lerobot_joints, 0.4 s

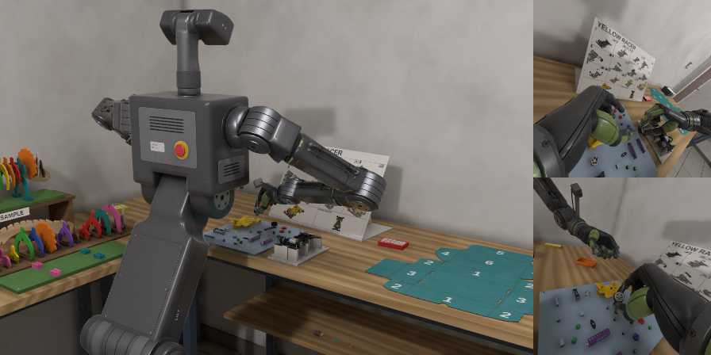R joints 47 43 -88 117 -4 -20 82, 377 38 102, 7 60 -80, 69 54 47, 8, tips 15 30 124, 16 64 125, 7 44 66, -10 42 59, -22 40 53. L joints 84 67 -129 107 38 28 103, 402 151 153, -20 -92 -34, -98 21 0, 20, tips 15 -22 125, 15 -71 125, 7 -44 74, -10 -40 66, -22 -39 60. Torso joints 458. Base. Camera -1182 -1092 664, 80 56 -23, 57 -82 0
{"right_j1.pos": 47.3, "right_j2.pos": 43.2, "right_j3.pos": -87.8, "right_j4.pos": 117.5, "right_j5.pos": -4.0, "right_j6.pos": -20.4, "right_j7.pos": 81.9, "right_grip.pos": 9, "right_thumb_x.pos": 14.9, "right_thumb_y.pos": 30.5, "right_thumb_z.pos": 123.9, "right_index_x.pos": 15.6, "right_index_y.pos": 63.5, "right_index_z.pos": 125.2, "right_middle_x.pos": 6.6, "right_middle_y.pos": 44.1, "right_middle_z.pos": 65.7, "right_ring_x.pos": -9.8, "right_ring_y.pos": 42.2, "right_ring_z.pos": 58.7, "right_little_x.pos": -21.5, "right_little_y.pos": 40.5, "right_little_z.pos": 53.2, "left_j1.pos": 84.4, "left_j2.pos": 66.8, "left_j3.pos": -128.6, "left_j4.pos": 106.9, "left_j5.pos": 38.4, "left_j6.pos": 28.2, "left_j7.pos": 103.0, "left_grip.pos": 21, "left_thumb_x.pos": 15.0, "left_thumb_y.pos": -22.0, "left_thumb_z.pos": 124.5, "left_index_x.pos": 15.0, "left_index_y.pos": -70.8, "left_index_z.pos": 125.0, "left_middle_x.pos": 6.5, "left_middle_y.pos": -44.1, "left_middle_z.pos": 74.0, "left_ring_x.pos": -9.9, "left_ring_y.pos": -39.9, "left_ring_z.pos": 66.2, "left_little_x.pos": -21.6, "left_little_y.pos": -39.3, "left_little_z.pos": 59.5, "t1.pos": 458.1, "forward.pos": 0.0, "left.pos": 0.0, "turn_left.pos": 0.0}

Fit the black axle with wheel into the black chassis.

{"right_j1.pos": 54.5, "right_j2.pos": 48.2, "right_j3.pos": -89.7, "right_j4.pos": 103.9, "right_j5.pos": -4.2, "right_j6.pos": 22.2, "right_j7.pos": 78.9, "right_grip.pos": 0, "right_thumb_x.pos": 16.0, "right_thumb_y.pos": 40.8, "right_thumb_z.pos": 121.8, "right_index_x.pos": 16.4, "right_index_y.pos": 53.4, "right_index_z.pos": 122.2, "right_middle_x.pos": 6.6, "right_middle_y.pos": 44.8, "right_middle_z.pos": 62.5, "right_ring_x.pos": -9.8, "right_ring_y.pos": 43.2, "right_ring_z.pos": 56.7, "right_little_x.pos": -21.5, "right_little_y.pos": 41.5, "right_little_z.pos": 51.2, "left_j1.pos": 71.8, "left_j2.pos": 62.8, "left_j3.pos": -112.5, "left_j4.pos": 112.5, "left_j5.pos": 47.7, "left_j6.pos": 16.0, "left_j7.pos": 92.1, "left_grip.pos": 21, "left_thumb_x.pos": 14.8, "left_thumb_y.pos": -22.9, "left_thumb_z.pos": 124.4, "left_index_x.pos": 14.8, "left_index_y.pos": -71.0, "left_index_z.pos": 125.0, "left_middle_x.pos": 6.5, "left_middle_y.pos": -44.1, "left_middle_z.pos": 74.1, "left_ring_x.pos": -9.9, "left_ring_y.pos": -39.7, "left_ring_z.pos": 65.8, "left_little_x.pos": -21.1, "left_little_y.pos": -39.6, "left_little_z.pos": 59.6, "t1.pos": 457.2, "forward.pos": -0.1, "left.pos": 0.0, "turn_left.pos": 0.0}
